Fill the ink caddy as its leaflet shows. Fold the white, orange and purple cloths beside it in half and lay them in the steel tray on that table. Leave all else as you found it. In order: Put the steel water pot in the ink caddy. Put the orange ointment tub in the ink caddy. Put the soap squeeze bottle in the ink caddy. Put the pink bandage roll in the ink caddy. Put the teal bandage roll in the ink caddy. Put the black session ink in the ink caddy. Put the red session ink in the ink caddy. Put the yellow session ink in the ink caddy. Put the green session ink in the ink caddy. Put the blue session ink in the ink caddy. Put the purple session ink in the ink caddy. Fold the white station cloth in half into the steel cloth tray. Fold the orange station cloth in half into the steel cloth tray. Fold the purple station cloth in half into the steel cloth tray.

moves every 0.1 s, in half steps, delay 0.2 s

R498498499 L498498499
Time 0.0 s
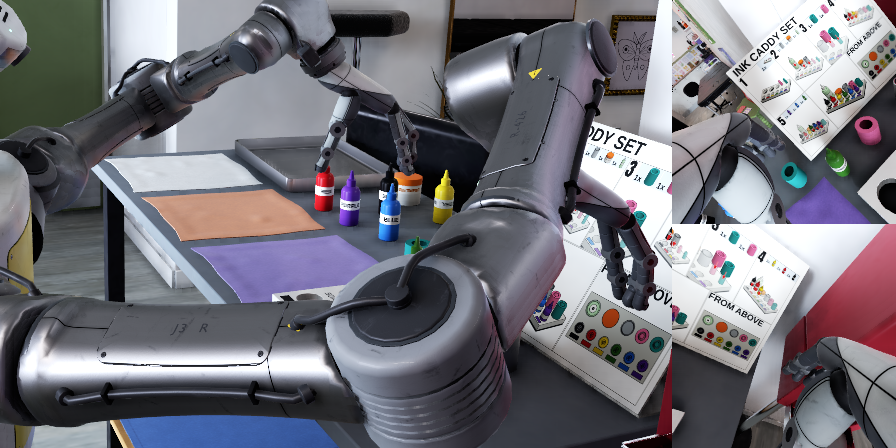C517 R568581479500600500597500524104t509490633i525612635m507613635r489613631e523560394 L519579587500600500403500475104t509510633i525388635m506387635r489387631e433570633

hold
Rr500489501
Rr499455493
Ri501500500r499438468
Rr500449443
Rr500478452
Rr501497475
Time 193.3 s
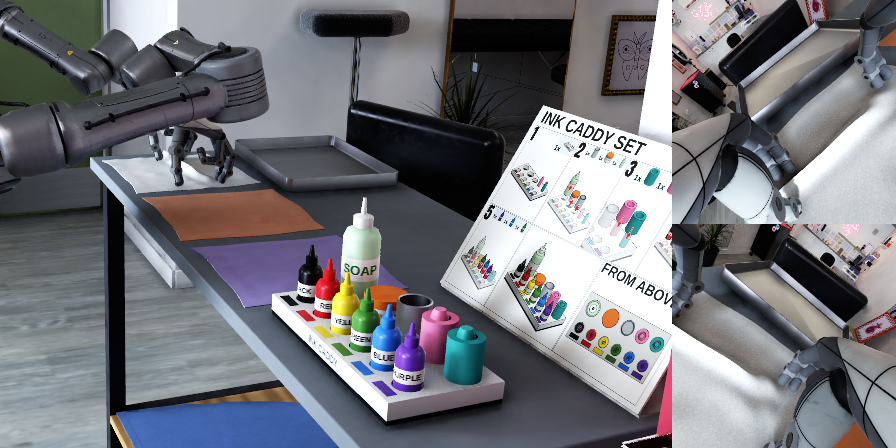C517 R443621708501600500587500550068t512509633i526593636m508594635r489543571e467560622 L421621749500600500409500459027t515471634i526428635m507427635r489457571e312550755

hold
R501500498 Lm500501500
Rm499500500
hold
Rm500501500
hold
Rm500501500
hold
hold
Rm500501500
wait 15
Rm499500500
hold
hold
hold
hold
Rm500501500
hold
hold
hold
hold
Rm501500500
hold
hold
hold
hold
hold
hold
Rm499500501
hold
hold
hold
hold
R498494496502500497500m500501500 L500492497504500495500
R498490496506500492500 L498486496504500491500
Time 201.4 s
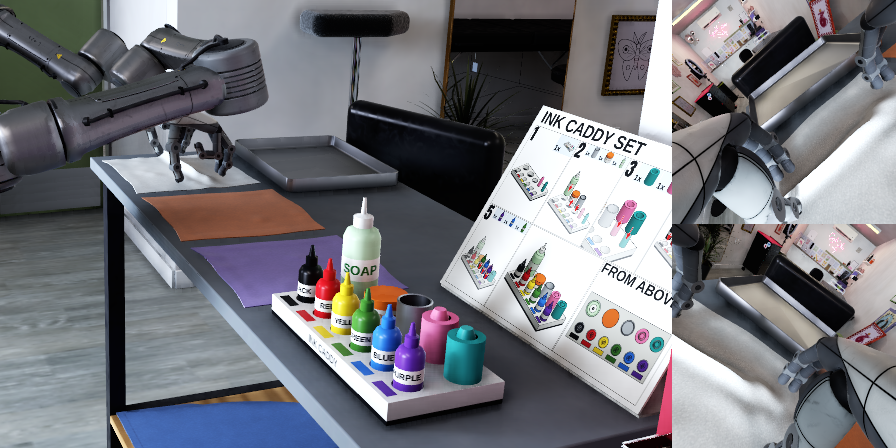C517 R443618708509599506586490550068t512509633i526593636m506592636r489543571e466557622 L421617749509599505409510459029t515472634i526427635m507427635r489457571e308552755

Lt498510499i500489500m500489500
Lt498510500i500489500m500489500
Lt499509500i500491500m500491500
hold
hold
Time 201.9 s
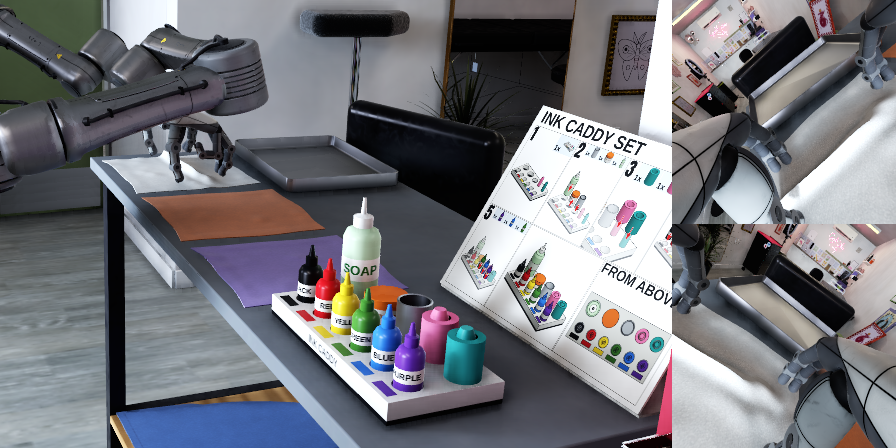C517 R443618708509599506586490550068t512509633i526593636m506592636r489543571e466557622 L421617749509599505409510459060t512487634i526411635m507411635r489457571e308552755

hold
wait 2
R498498496 L498498496
R498496496 L496496495
R498496496 L494496495
R495496496 L494496495
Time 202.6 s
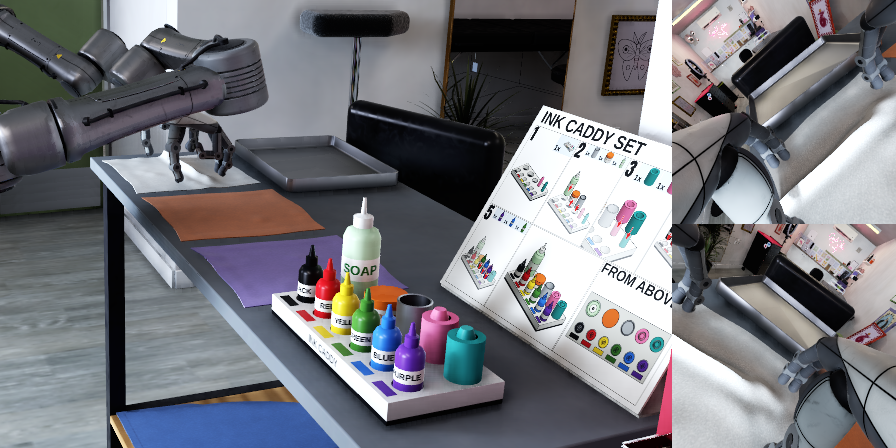C517 R443618708509599506586490550068t512509633i526593636m506592636r489543571e466557622 L421617749509599505409510459067t512491634i526407635m507407635r489457571e307552755

R494496495 L492498494
R494498495 L492500491
R495498494 L492500491
R495498494 L490498493
R495498494 L490498493
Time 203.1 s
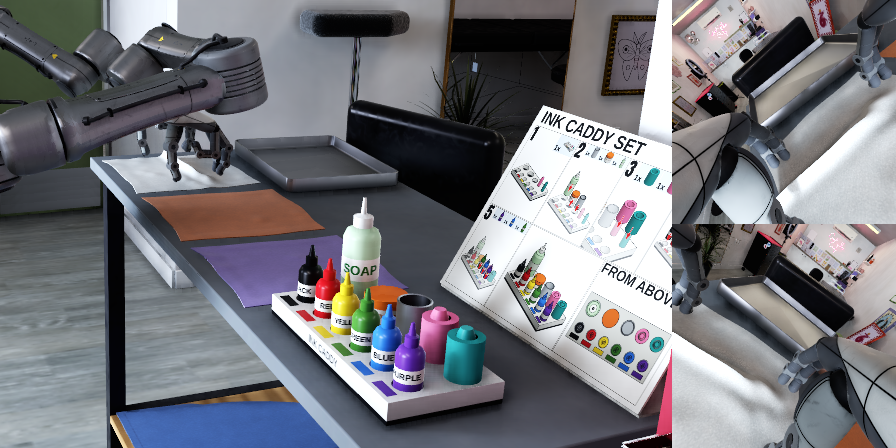C517 R442618708509599506586490550068t512509633i526593636m506592636r489543571e466557622 L419617748509599505409510459067t512491634i526407635m507407635r489457571e306552755

R495498494 L490500493
R495500494 L492500494
R496500495 L494500495
R498502496 L495502494
R497504498 L496504495
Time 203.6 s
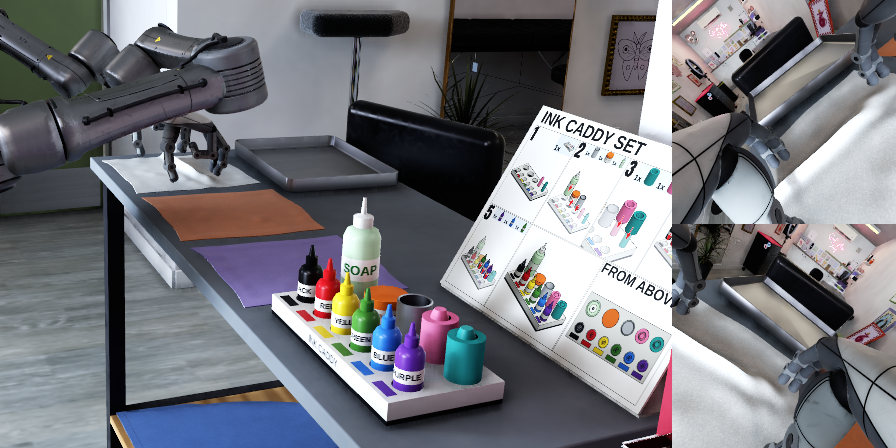C517 R441618707509599506586490550068t512509633i526593636m506592636r489543571e466556622 L417618747509599505409510459067t512491634i526407635m507407635r489457571e304552755

R497506498 L500506497
R500508497 L500508497
R500508497 L500508497
R500506497 L500504497
R500502497 L500502497
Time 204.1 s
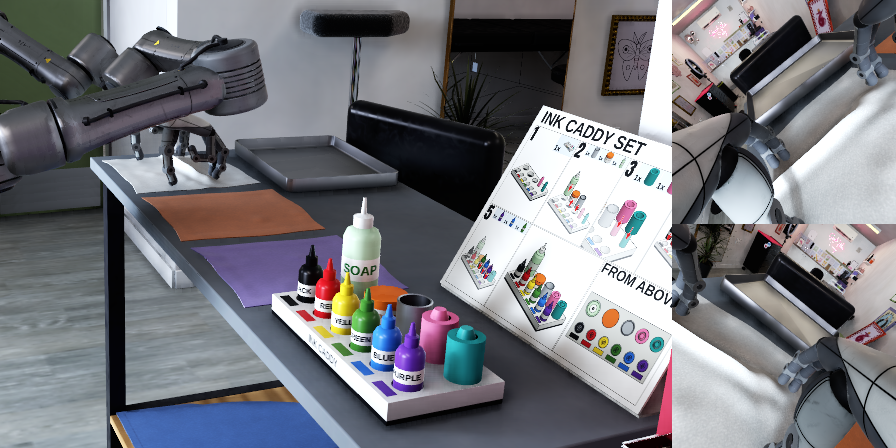C517 R440620706509599506586490550068t512509633i526593636m506592636r489543571e466557622 L417620747509599505409510459067t512491634i526407635m507407635r489457571e304553755

R501502498t500500501 L501502498
R504502501 L503502500
R509502502 L508502503
R513502502 L510502503
R516502505t500502500 L512502504
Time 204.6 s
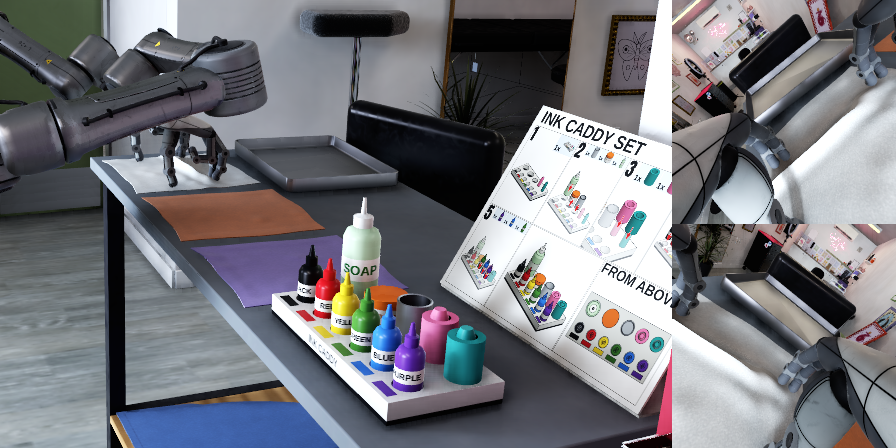C517 R441620707508600505586490550069t511507634i526593636m506592636r489543571e466558622 L417620747509599505409510459069t512493634i526407635m507407635r489457571e305553755

R518502506t501504500 L514502505
R518502506t501506500 L515500506t501494501
R518502506t501508501 L515500506t501492501
R520502507t501509501 L515500506t501492501
R520502507t502510501 L515502506t501491500
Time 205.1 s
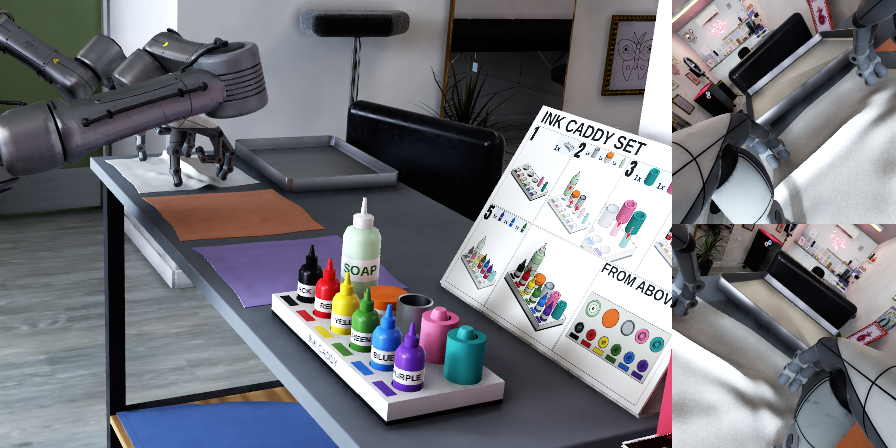C517 R444620708508600505586491550072t511504634i526593636m506592636r489543571e466558621 L420620749508600505409510459072t511496634i526407635m507407635r489457571e308553756

R518502506t502511500 L515502506t501492500
R518502506t502511500 L514502505t501491500e514500501
R517502508t502510500 L514502505e512500501
R515502506t502509500 L512502504t501491500e512502501
R512502504 L508502503
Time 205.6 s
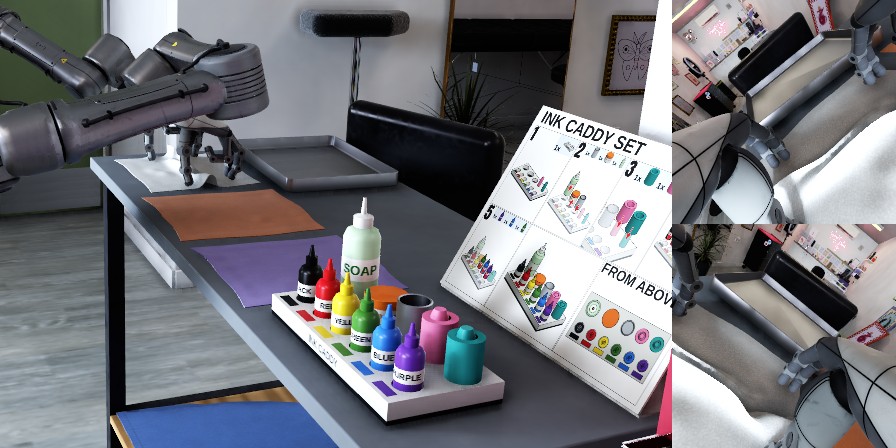C517 R448620710508600505586491550068t512508634i526593636m506592636r489543571e467559621 L423620750508600505409510459069t512492634i526407635m507407635r489457571e310553756

R509502502 L506502502
R507502500
hold
hold
hold
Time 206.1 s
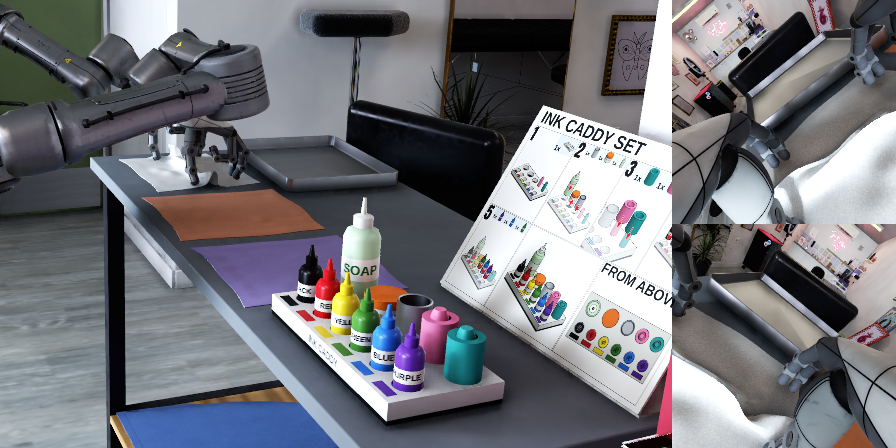C517 R450620711508600505586491550066t512510634i526593636m506592636r489543571e467559621 L425620751509600505409510459067t512490634i526407635m507407635r489457571e312553756

Rt501506499
R503500500 L503500500
R501498498 L503498500
R501494498t500502500 L501496498
R500492497 L500494497500500500500t501496500
R495492496499500502500t499497501 L496492495499500502500
R490494493496500505500t499495501 L493492492496500505500t499504500
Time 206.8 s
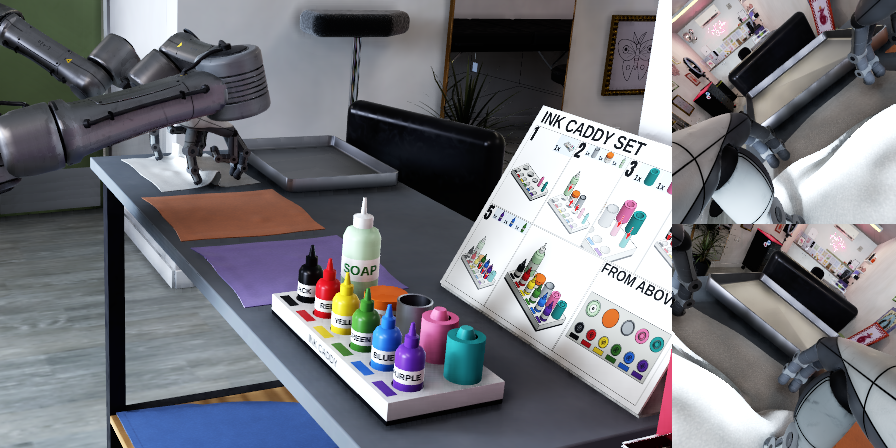C517 R450620711508600505586490550062t513515633i526593636m506592636r489543571e467559621 L425620751509600505409510459063t512487634i526407635m507407635r489457571e312553756

R489496492495500506500 L490496493497500508500t499505500
R489500492496500509500t500497500 L490500493497500508500t499505500
R490502493497500508500 L492502494497500508500
R492504494496500505500 L494502495498500506500
L496502495
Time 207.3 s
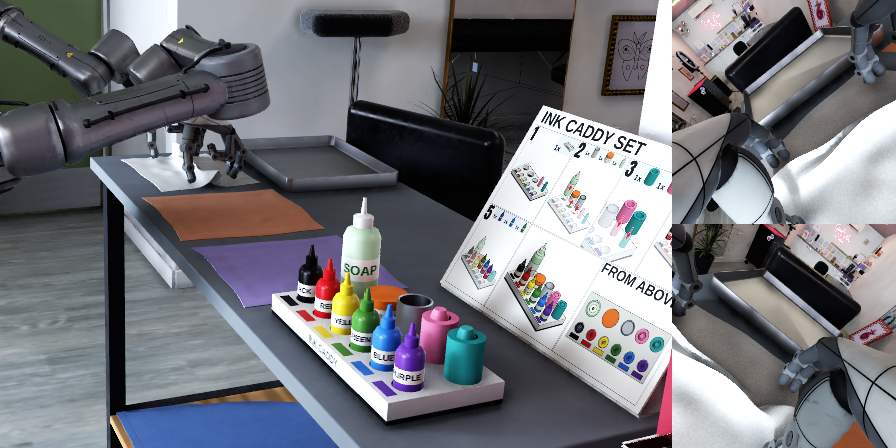C517 R448620710503600502587496550067t512510634i526593636m506592636r489543571e467559621 L423620750504600502409504459066t512490634i526407635m507407635r489457571e312551755

R498502496
L500500497
hold
hold
Rt500501500i500499500m500499500 Lt500499500i500502500m500501500
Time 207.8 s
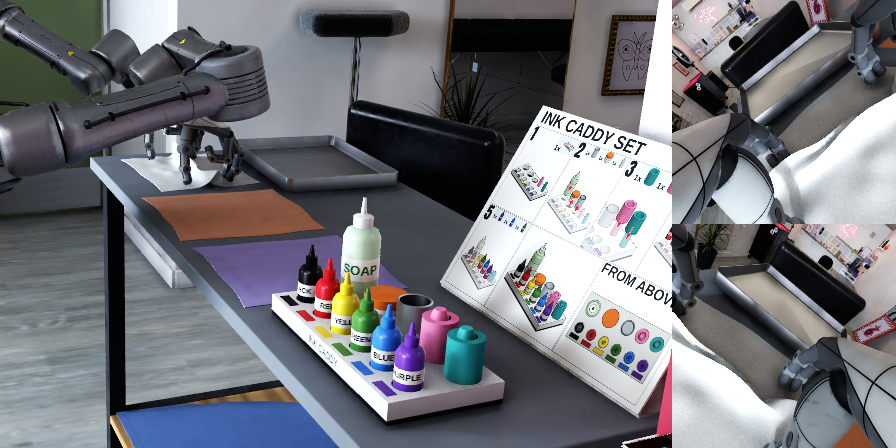C517 R447620710502600501587498550067t512509634i526593636m506592636r489543571e467559621 L422620750502600501409502459067t512490634i526407635m507407635r489457571e312550755

Rt501504500i500496500m500495500 Lt501496500i500505500m500505500
Ri500495500 Lt501495500i500506500
Rt501504500i500495500m500494500 Li500505500m500505500
Rt501504500i500495500m500494500 Lt501496500i500505500m500505500
Rt501504500i500495500m500494500 Lt501496500i500505500m500505500
Rt501504500i500495500m500494500 Lt501496500i500505500m500505500
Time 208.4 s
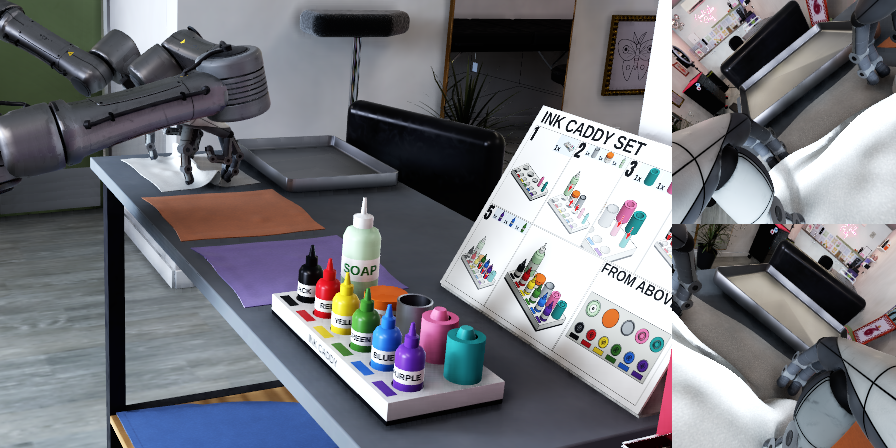C517 R447620710502600501587498550057t512513634i526587636m506586636r489543571e467559621 L422620750502600501409502459056t513486634i526414635m507413635r489457571e312550755

Rt501504500i500495500m500494500 Lt501496500i500505500m500505500
Rt501504500i500494500m500494500 Lt501496500i500505500m500505500
Rt501504500i500494500m500494499 Lt501496500i500505500m500505500
Rt501504500i500494500m500494499 Lt501496500i500504500m500505500
Rt501504500i500494500m500494500 Lt501496500i500504500m500505500
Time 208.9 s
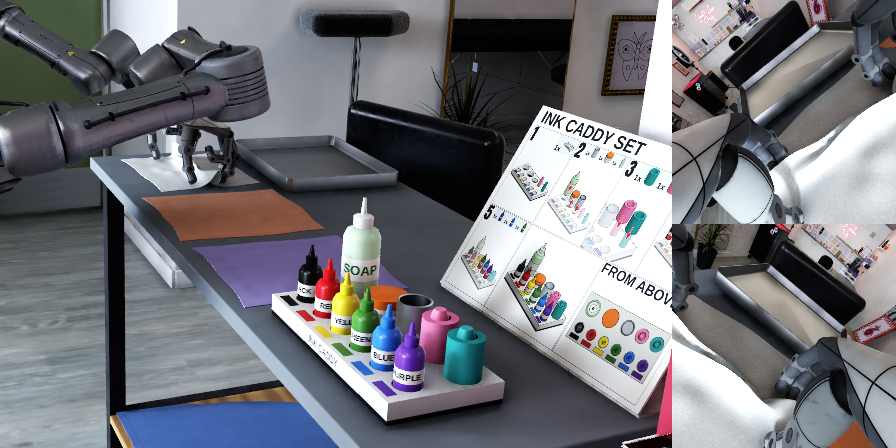C517 R447620710502600501587498550041t514520634i526578636m506576636r489543571e467559621 L422620750502600501409502459041t514479634i526422635m507422635r489457571e312550755

Rt501504500i500494500 Lt501496500i500504500m500505500
Rt501504500i500494500m500495500 Lt501496500i500504500m500505500
Rt501504500i500494500m500495500 Lt501496500i500504500m500505500
Rt501504500i500494500m500495500 Lt501496500i500505500m500505500
Rt501504500i500494500m500495500 Lt501496500i500505500m500505500
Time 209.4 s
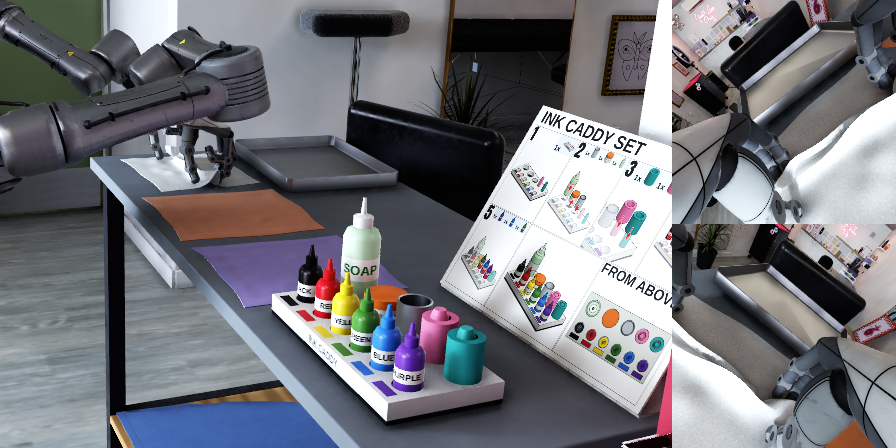C517 R447620710502600501587498550026t515526634i526568636m506567635r489543571e467559621 L422620750502600501409502459028t515473634i526429635m507430635r489457571e312550755

Rt501504500i500494500m500495500 Lt501496500i500505500m500505500
Rt501505501i500494500m500495500 Lt501496500i500505500m500505500
Ri500494500m500495500 Lt501496500i500505500m500505500
Rt501505500i500493500m500495500 Lt501496500i500505500m500506500
Rt501507500i500493499m500495500 Lt501496501i500506500m500506500
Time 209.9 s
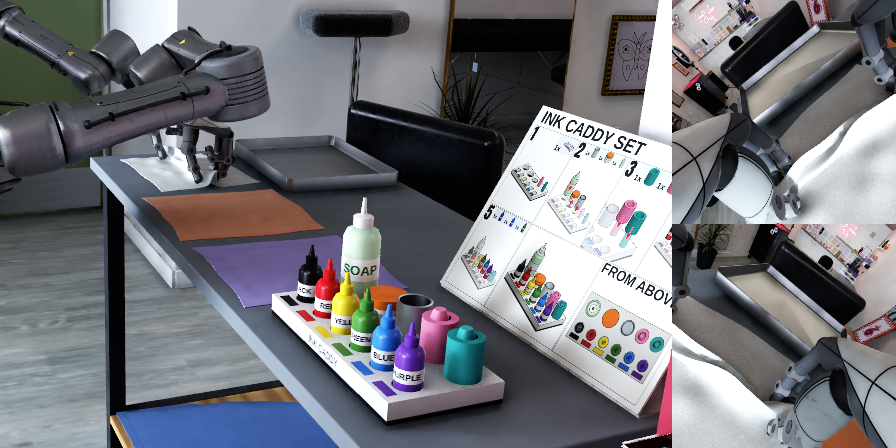C517 R447620710502600501587498550010t516532635i526559636m506559636r489543571e467559621 L422620750502600501409502459014t516467634i526436636m507438636r489457571e312550755

Rt501507500m500494500 Lt501496501i500506500m500506500
Rt501507500 Lt501495500i499506499m500506499
Rt501507498m500498498 Lt501493500i499507499m500505500
Rt502515495i497492497m500494496r500500499 Lt501493500i499506499
Rt503523492i495488495m499491494r500500497 Lt501492499m500503499
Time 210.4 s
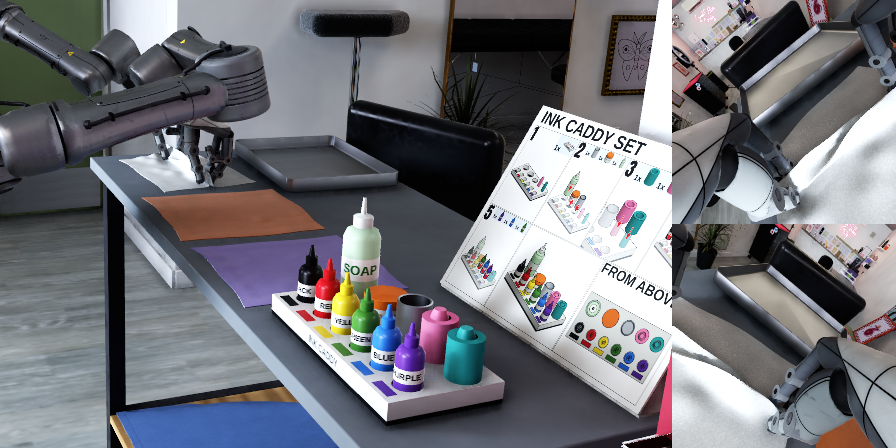C517 R447620710502600501587498550002t516536636i527555636m507553636r489543571e467559621 L422620750502600501409502459001t516462635i526444636m507446636r489457571e312550755

Rt503525491i495487494m499489494r500500497 Lt502488497i498506498m499506497r500500499
Rt503524492i495487495r500500497 Lt503480493i497509496m499510494r500500497
Rt503524491r500500497 Lt503473490i496513495m498513493
Rt503524491m497490495r500500497 Lt503473490r500500497
Rt503524491r500500497 Lt503473490r500500497
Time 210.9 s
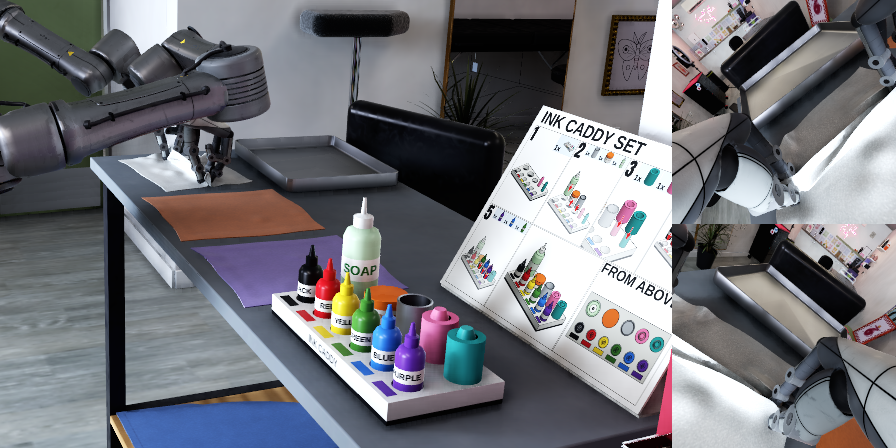C517 R447620710502600501587498550000t516538635i527554636m509553635r489544567e467559621 L422620750502600501409502459000t516461636i526446636m508447637r489457569e312550755

Rt503524491r500501497 Lt503473490r500500497
Rt503525491r500501497 Lt503473490r500500497
Rt503525491 Lt503473490r500499497
Rt503525491r500501498 Lt503473490r500499497
Rt503525491 Lt503473490r500499497
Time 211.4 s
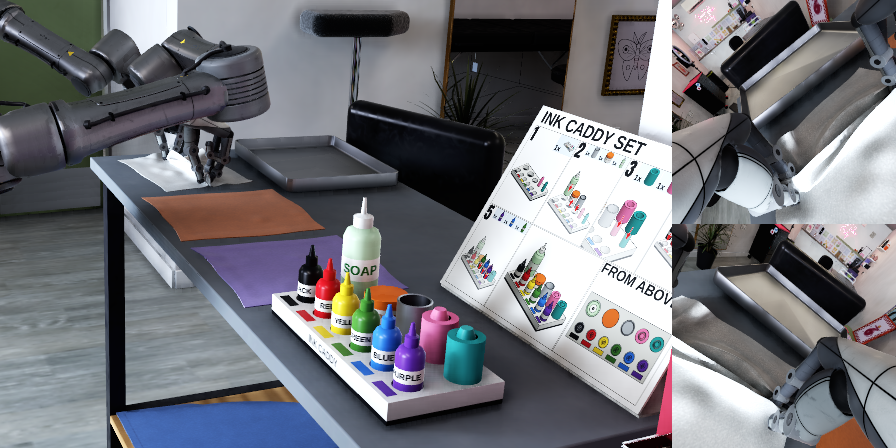C517 R447620710502600501587498550000t516538635i526554636m509552635r489545562e467559621 L422620750502600501409502459000t516461636i527447636m508447637r489457564e312550755

Rt503525491r500502499 Lt503473490r500499498
Rt503525491 Lt503473490
Rt503525491 Lt503473490r500498499
Rt503525491 Lt503473490
Rt503525491 Lt503473490
Rt503525491 Lt503473490
Rt503525491 Lt503473490
Rt503525491 Lt503473490
Rt503525491 Lt503473490
Rt503525491 Lt503473490
Rt503525491 Lt503473490
Rt503525491 Lt503473490
Rt503525491 Lt503473490
Rt503525491 Lt503473490
Rt503525491 Lt503473490
Rt503525491 Lt503473490
Rt503525491 Lt503473490
Rt503525491 Lt503473490
Rt503525491 Lt503473490
Rt503525491 Lt503473490
Rt503525491 Lt503473490
R500496497t503525491 L500496497t503473490
R500492497t503525491 L500492497t503473490
R500484497t503525491 L501484498t503473490
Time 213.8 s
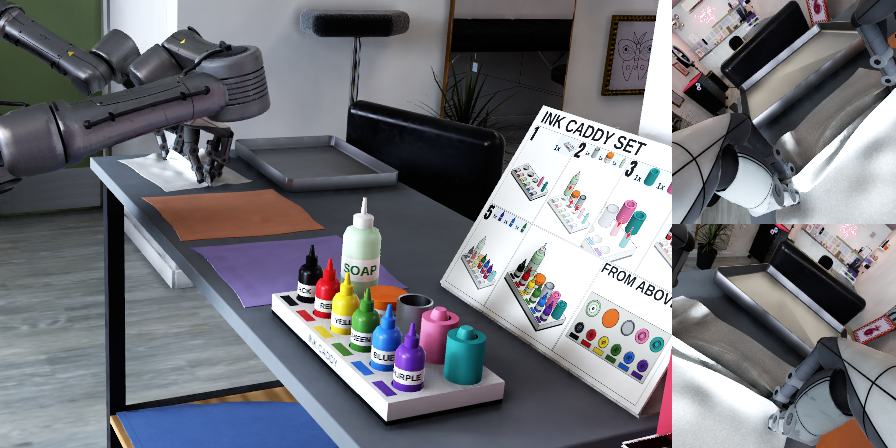C517 R447620710502600501587498550000t516538635i526554636m509552635r489547560e467559621 L422620750502600501409502459000t516461636i527447636m508447637r489453560e312550755

R500476497t503525491 L501476498t503473490
R498470496t503525491 L501468498t503473490
R498464496t503525491 L501464498t503473490
R498460496t503525491 L503460500t503474490
R500460497t503525491 L503460500t503474490
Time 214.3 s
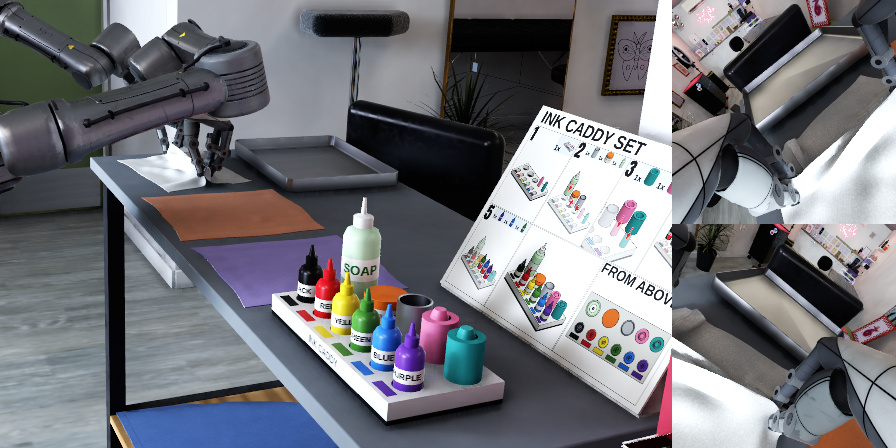C517 R447616710502600501587498550000t516538635i526554636m509552635r489547560e467557621 L423616750502600501409502459000t516461636i527447635m508447637r489453560e312549755

R500460497t503525491 L503458500t503474490e503478492
R500458497t503525491 L501458498t503474490
R498458496501500498500t503525491 L501456498501500498500t503474490
R497458498t503525491 L503458500t503474490
R498458499502500497500t503525491 L504458501502500497500t503473490
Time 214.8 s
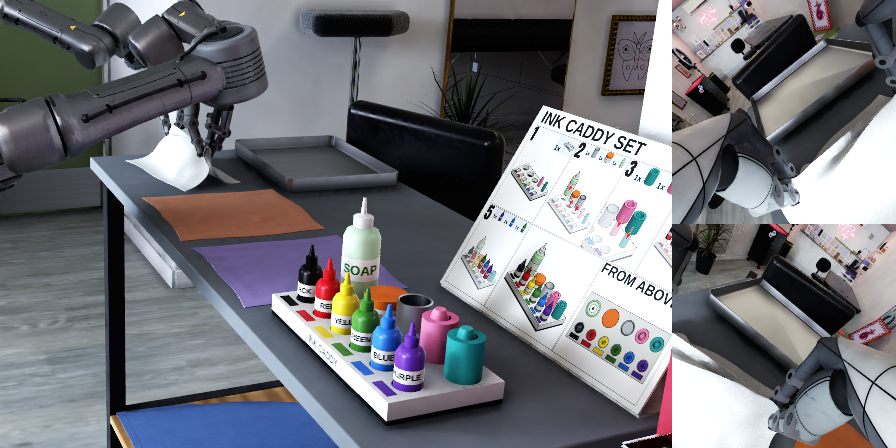C517 R447605709502600501587498550000t516538635i526554636m509552635r489547560e465550619 L424605750502600501409502459000t517461636i527447635m508447637r489453560e311543752

R501460498502500497500t503525491 L504460501502500497500t503473490
R502460497502500497500t503525491 L503460500502500497500t503473490
R502460497502500497500t503525491 L504460498502500497500t503473490
R500464497502500497500t503525491 L504462498502500497500t503473490
R500468497502500497500t503525491 L503466500502500497500t503473490
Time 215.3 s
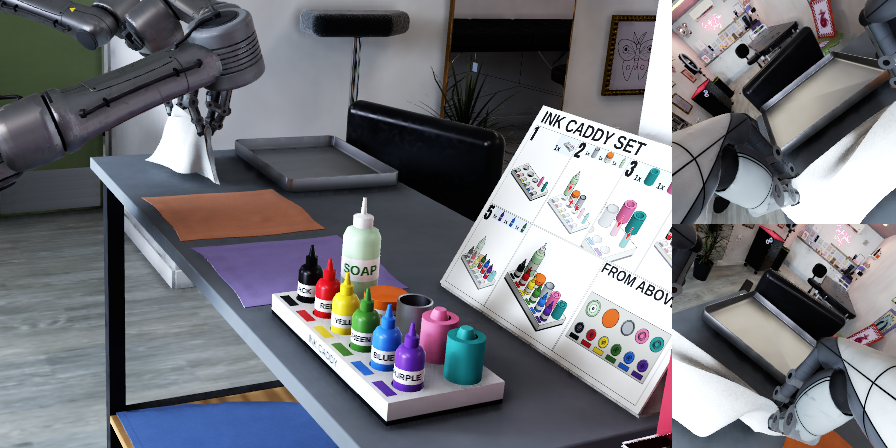C517 R447596710504600502586495550000t516538635i526554636m509552635r489547560e464546618 L425596751504600502409505459000t517461636i527447635m508447637r489453560e310541751

R500474497502500497500t503525491 L503474500501500496500t503473490
R501478498t503525491 L501480498t503473490
R501484498501500498500t503525491 L501484498t503473490
R500490497t503525491 L501488498t503473490
R500494497t503525491 Lt503473490
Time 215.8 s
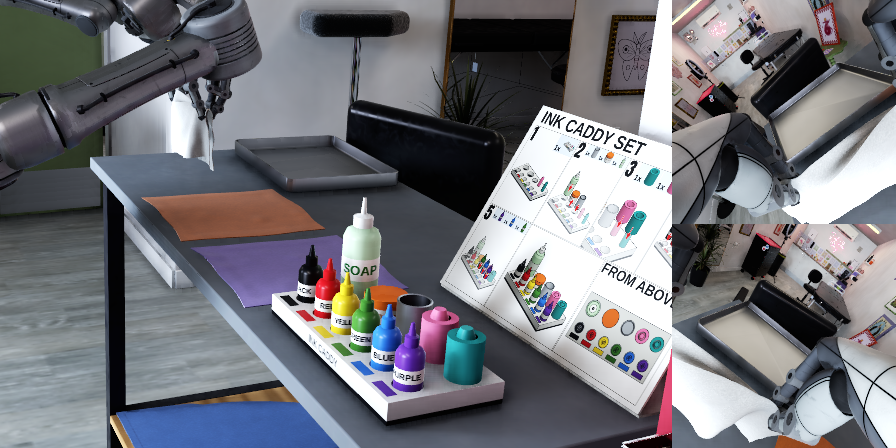C517 R447588710507600504586492550000t516538635i526554636m509552635r489547560e463542617 L425588751507600503409508459000t517461636i527447635m508447637r489453560e309539751

Rt503525491 L500496497t503473490
Rt503525491 L500498497501500498500t503473490
Rt503525491 Lt503473490
Rt503525491 L498498496t503473490
Rt503525491 Lt503473490
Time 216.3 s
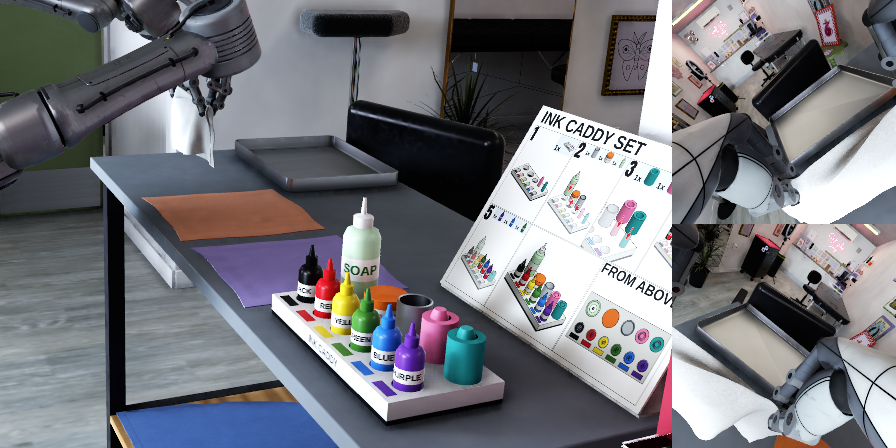C517 R447587710507600504586492550000t516538635i526554636m509552635r489547560e462541617 L426587752508600503409508459000t517461636i527447635m508447637r489453560e309539751

Rt503525491 Lt503473490
Rt503525491 Lt503473490
Rt503525491 Lt503473490
Rt503525491 Lt503473490
Rt503525491 Lt503473490
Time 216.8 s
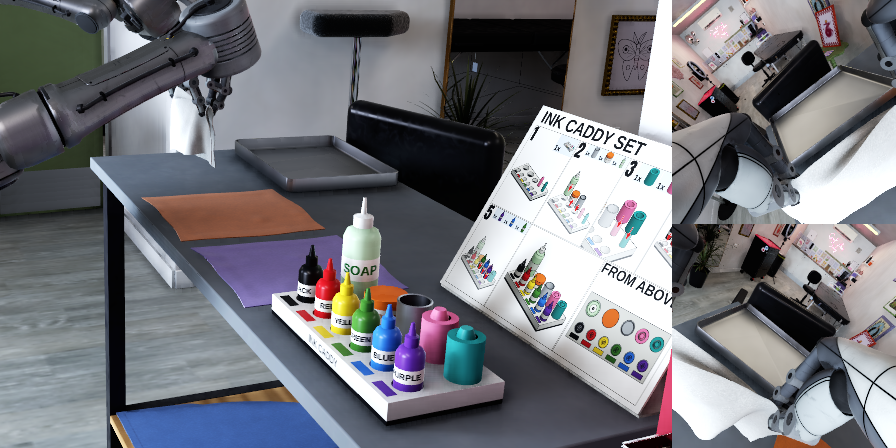C517 R447587710507600504586492550000t516538635i526554636m509552635r489547560e462541617 L426587751508600504409509459000t517461636i527447635m508447637r489453560e309539751

R501498496t503525491 L501498498t503473490
R505498496501500498500t503525491 L506498499t503473490e510494497
R510496500t503525491 L510496500t503473490
R519496502501500498500t503525491 L519494502501500498500t503473490
R525496504501500498500t503525491 L525494506502500497500t503473490
R534496505502500497500t503525491 L534496508t503473490
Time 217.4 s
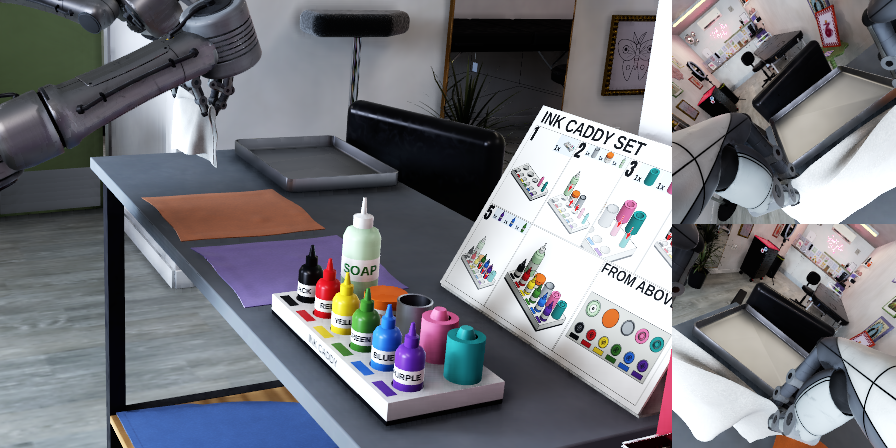C517 R449587710508600505586491550000t516538635i526554636m509552635r489547560e463542617 L428587752508600504409509459000t517461636i527447635m508447637r489453560e311538750

R541494509504500495500t503525491 L540494510501502496500t503473490
R548492509504502495500t503525491 L547492511502502494500t503473490
R554492511504502495500t503525491 L555492514503500492500t503473490
R560492513503502492500t503525491 L561492516505500494500t503473490
R565492514503502492500t503525491 L564492515503502492500t503473490e557504498
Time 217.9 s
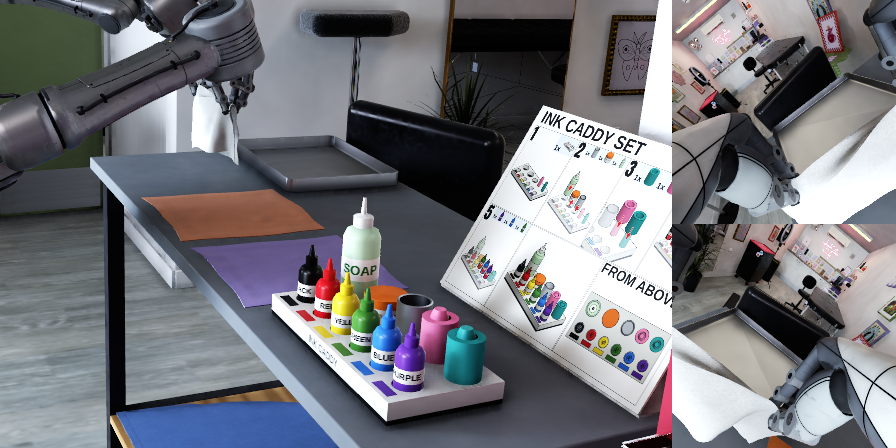C517 R459586713511599506586487549000t516538635i526554636m509552635r489547560e464542616 L438586755511599505409512460000t517461636i527447635m508447637r489453560e318539751

R565492514505500494500t503525491 L564490515504502491500t503473490e556504495
R563492513506500492500t503525491 L562490517504500491500t503473490e556508495
R563492513506502492500t503525491 L564492518504500491500t503473490e559512495
R562492514505502494500t503525491 L564492518503502492500t503473490
R564496518505500494500t503525491 L563494520503502492500t503473490
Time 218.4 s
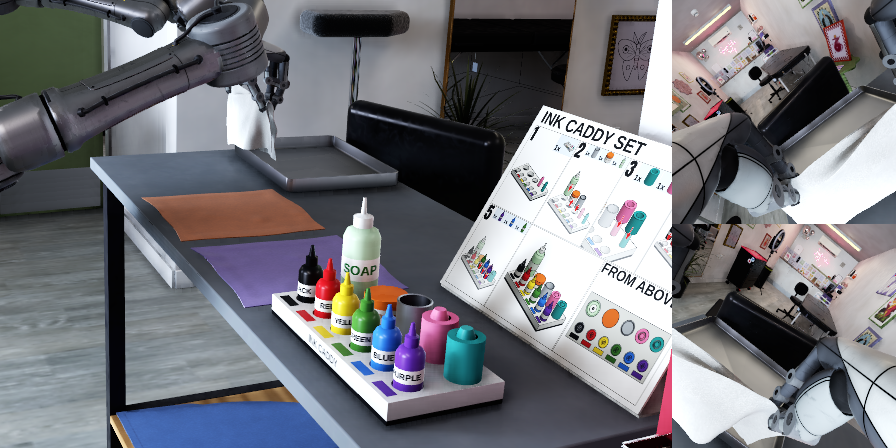C517 R478584718517598510586480547000t516538635i526554636m509552635r489547560e465544615 L456584761518598508410519462000t516461636i527447635m508447637r489453560e334540749

R564498518503500492500t503525491 L563496520503500492500t503473490
R563498520504500491500t503525491 L563496523504500491500t503473490
R562498521506500492500t503525491 L563498523504500491500t503473490
R560502523505500494500t503525491 L562500524504500491500t503473490
R560504523505500494500t503525491 L562502524505500494500t503473490e564520478
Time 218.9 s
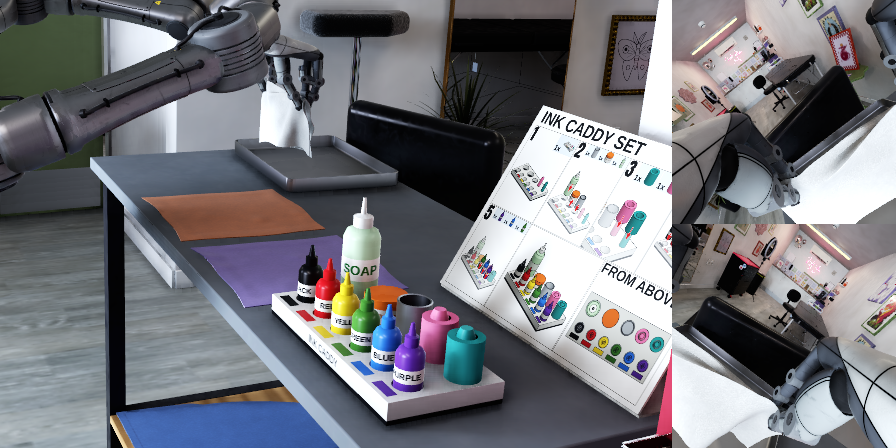C517 R495584724523597512585474546000t516538635i526554636m509552635r489547560e465547618 L473584767524597509411525463000t516461636i527447635m508447637r489453560e349544747

R560504523506500492500t503525491 L561502526503500492500t503473490
R559504525506500492500t503525491 L561502526504498491500t503473490
R561504526505500494500t503525491 L560504527504498491500t503473490
R558504526505500494500t503525491 L558504526504500491500t503473490
R555504524504500491500t503525491 L556502525505500494500t503473490
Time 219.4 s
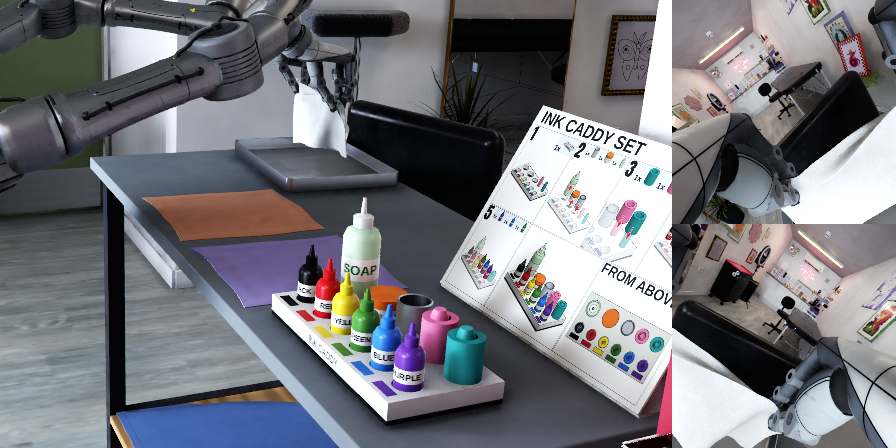C517 R511585731527595515583469546000t516538635i526554636m509552636r489547560e462552625 L490585774529595512412531464000t516461636i527447635m508447637r489453560e365550741

R552502521t503525491 L552502524505500494500t503473490
R546504519505500494500t503525491 L546502519505498494500t503473490
R538510516t503525491 L538510516502498494500t503473490
R526518509504500495500t503525491 L526518509t503473490
R512524504t503525491 L512526504502500497500t503473490
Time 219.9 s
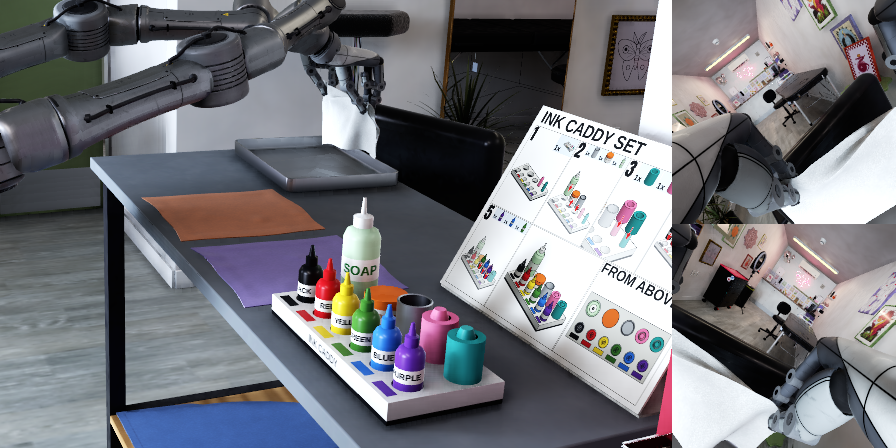C517 R524587737531593517582464545000t516538635i526554636m509552636r489547560e456557635 L503587781533593513414536464000t516461636i527447635m508447637r489453560e383559730

R503524500t503525491 L502524501t503473490
R498520499t503525491 L497518498t503473490
R498512496t503525491 L496512495t503473490
R498508496t503525491 L495508494t503473490
Rt503525491 Lt503473490
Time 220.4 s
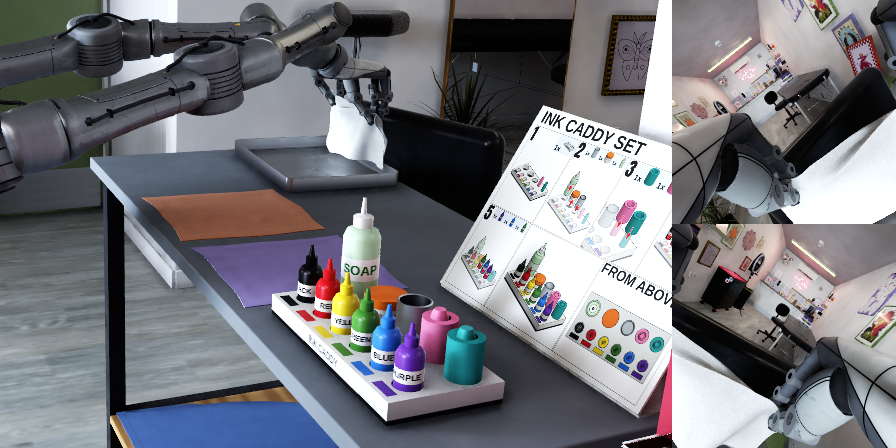C517 R527593739532593518582463544000t516538635i526554636m509552636r489547560e455561637 L506593782535593514414537465000t516461636i527447635m508447637r489453560e388564727

Rt503525491 Lt503473490
Rt503525491 L494498495t503473490
Rt503525491 Lt503473490
Rt503525491 Lt503473490
Rt503525491 Lt503473490
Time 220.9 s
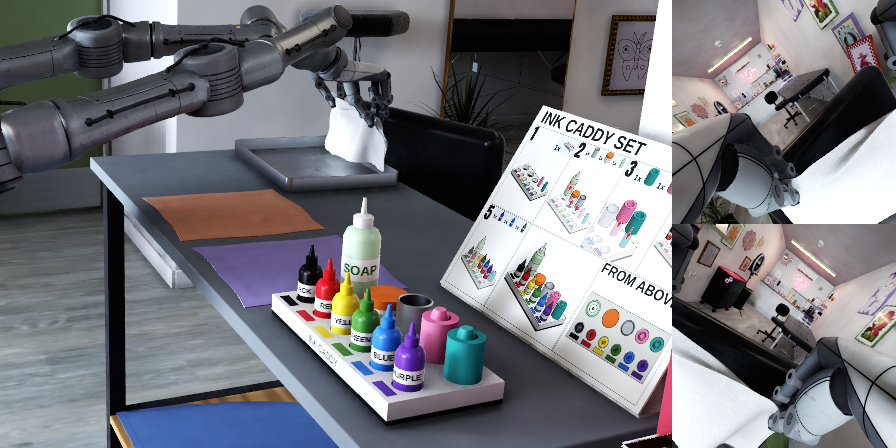C517 R527593739532593518582463544000t516538635i526554636m509552636r489547560e455561637 L506593783535593514414537465000t516461636i527447635m508447637r489453560e388564727

Rt503525491 Lt503473490
R495498494t503525491 L492498494t503473490
R494496491t503525491 Lt503473490
Rt503525491 Lt503473490
R495498494t503525491 Lt503473490
Rt503525491 Lt503473490
Rt503525491 Lt503473490
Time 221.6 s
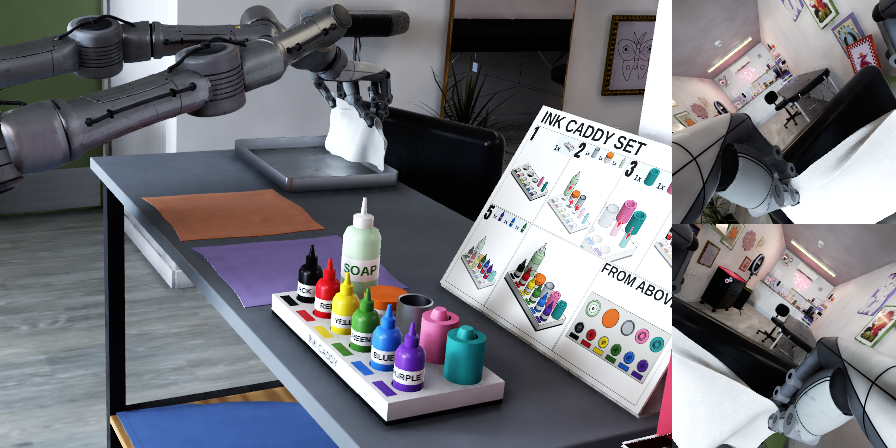C517 R527593738533593518582463544000t516538635i526554636m509552636r489547560e456561636 L506593782535593514414537465000t516461636i527447635m508447637r489453560e388564727

Rt503525491 Lt503473490
Rt503525491 Lt503473490
Rt503525491 Lt503473490
Rt503525491 Lt503473490
Rt503525491 Lt503473490
Rt503525491 Lt503473490
Rt503525491 Lt503473490
Rt503525491 Lt503473490
Rt503525491 Lt503473490
Rt503525491 Lt503473490
Rt503525491 Lt503473490
Rt503525491 Lt503473490
Rt503525491 Lt503473490
Rt503525491 Lt503473490
Rt503525491 Lt503473490
Rt503525491 Lt503473490
Rt503525491 Lt503473490
Rt503525491 Lt503473490
Rt503525491 Lt503473490
Rt503525491 Lt503473490
Rt503525491 L492500494t503473490
R495502494t503525491 L490502493t503473490
R492508494t503525491 L487508490t503473490
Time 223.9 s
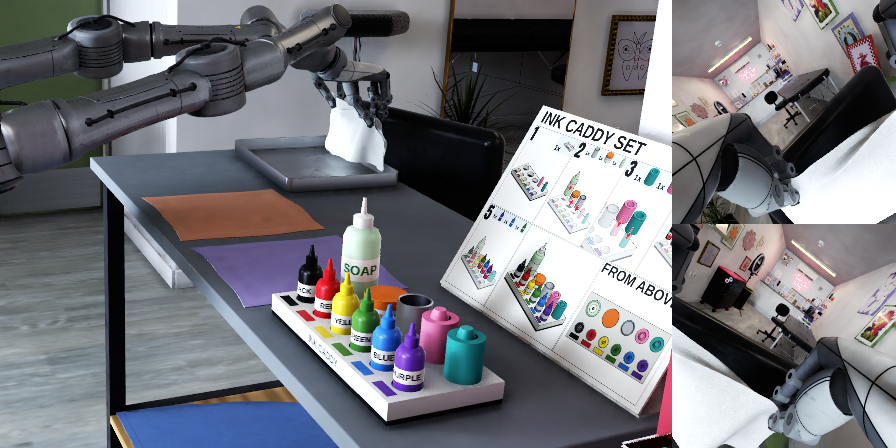C517 R526593738532593518582463544000t516538635i526554636m509552636r489547560e456561636 L506593782535593514414537465000t516461636i527447635m508447637r489453560e388564727

R489514492t503525491 L484512491t503473490e481496518
R486518489t503525491 L480518490t503473490
R485522486t503525491 L477520488t503473490
R482522487t503525491 L476520485t503473490
R478518486501500498500t503525491 L474520485500500500500t503473490
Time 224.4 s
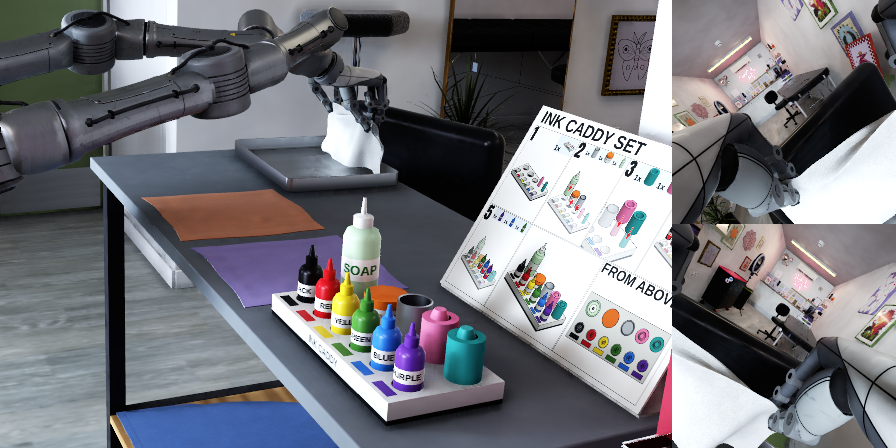C517 R524597737533593518581463544000t516538635i526554636m509552636r489547560e460562632 L504597781535593515414537465000t516461636i527447635m508447637r489453560e380562734

R475516484t503525491e518512483 L474518485t503473490
R475514484t503525491 L472516484t503473490
R475516486t503525491 L472516484500500497500t503473490
R476516485t503525491 L472516484t503473490
R474516485500500500500t503525491 L472516484t503473490
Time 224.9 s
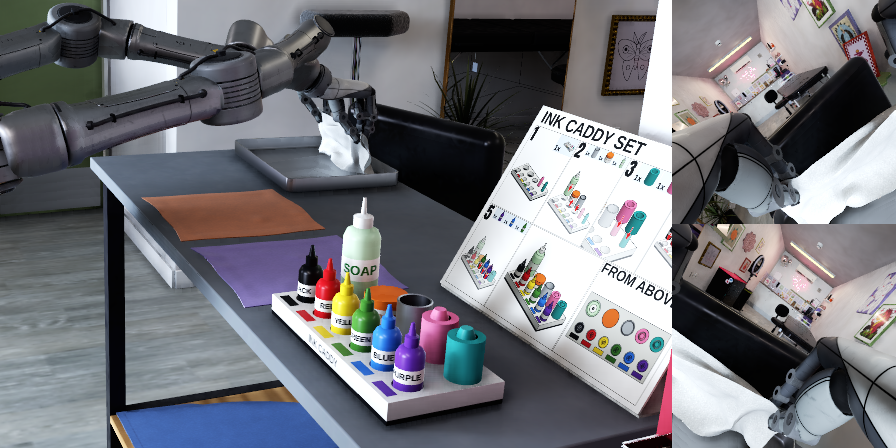C517 R519602735534592519581462544000t516538635i526554636m509552636r489547560e464562627 L499601778535593515414538464000t517461636i527447635m508447637r489453560e373561740

R475514484t503525491 L474514485t503473490
R476514485500500497500t503525491 L472514487t503473490
R475514486t503525491 L474514485501502498500t503473490
R475514486t503525491 L474514485t503473490
R474514485500500500500t503525491 L475516486t503473490
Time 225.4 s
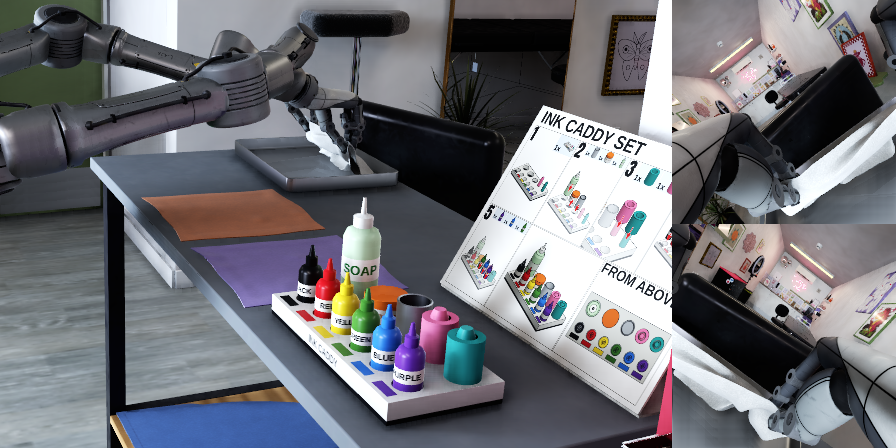C517 R513606731535592519581461544000t516538635i526554636m509552636r489547560e467562623 L492606775536592515415539464000t517461636i527447635m508447637r489453560e364563746

R475514484t503525491 L475514486t503473490
R476514485t503525491 L474516485501500498500t503473490e482510511
R476514485501500498500t503525491 L474516485t503473490e482512511
R475514486t503525491 L475514486t503473490
R474512485t503525491 L475514486498500499500t503473490
